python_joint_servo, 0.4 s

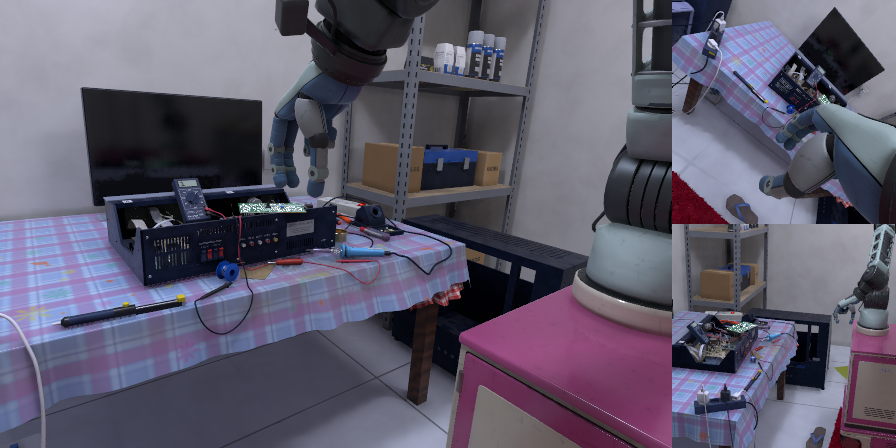R joints -88 21 -4 106 -43 58 110, 417 495 283, 0 0 -100, 100 -2 0, 40, tips 13 12 105, 20 65 105, 5 65 105, -8 34 56, -18 32 51. Camera 72 708 347, 77 -58 -26, -59 -80 5
arm.servo_j([-1.542, 0.364, -0.078, 1.851, -0.747, 1.016, 1.918])
arm.gripper.move(0.040)
arm.move_thumb(0.013, 0.012, 0.105)
arm.move_index(0.020, 0.065, 0.105)
arm.move_middle(0.005, 0.065, 0.105)
arm.move_ring(-0.008, 0.034, 0.056)
arm.move_little(-0.018, 0.032, 0.051)

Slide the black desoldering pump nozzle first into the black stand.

arm.servo_j([-1.423, 0.479, -0.115, 1.763, -0.763, 0.910, 1.835])
arm.gripper.move(0.025)
arm.move_thumb(0.014, 0.025, 0.102)
arm.move_index(0.020, 0.058, 0.104)
arm.move_middle(0.005, 0.059, 0.103)
arm.move_ring(-0.008, 0.034, 0.054)
arm.move_little(-0.018, 0.033, 0.050)
